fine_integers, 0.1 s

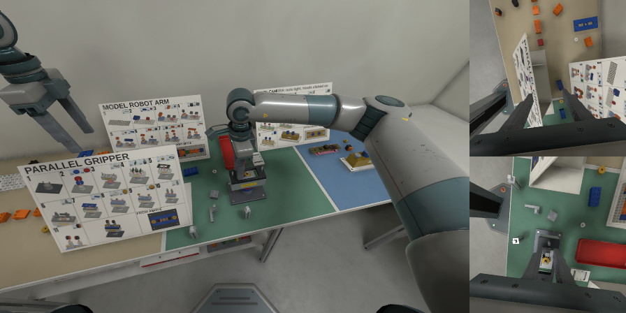R 515 -14 140, -1 -1 -100, 98 21 -1, 28. L 501 439 306, 0 0 -100, 98 21 0, 76. Base. Head 0 46. Camera 136 2 612, 69 0 -72, 0 -100 0
51507,-1382,14014,-19679,-24473,119,2847,50141,43875,30589,19706,24445,11,7581,0,0,0,-1,8012

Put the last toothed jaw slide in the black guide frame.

51465,-1437,15428,-19677,-24470,113,2847,50129,43833,30626,19702,24461,16,7581,-3,-4,3,-7,8014
